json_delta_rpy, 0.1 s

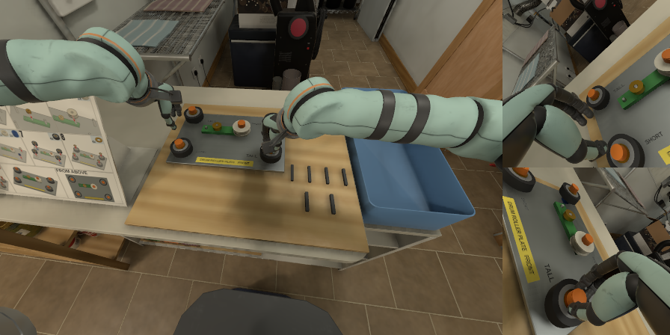R 522 11 77, 0 0 -100, 87 50 0, 13, tips 13 24 105, 19 51 106, 4 49 105. L 530 249 138, 0 0 -100, -98 -17 0, 33, tips 13 -17 104, 18 -62 105, 3 -62 106. Base. Head 7 42. Camera 197 12 445, 56 9 -82, 12 -99 -3

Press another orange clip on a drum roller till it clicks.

{"right": {"grip": 0.00, "thumb": {"thumb_x": -1.0, "thumb_y": -8.7, "thumb_z": 4.3}, "index": {"index_x": 0.9, "index_y": 6.8, "index_z": 3.6}, "middle": {"middle_x": -0.4, "middle_y": 3.0, "middle_z": 1.7}}}
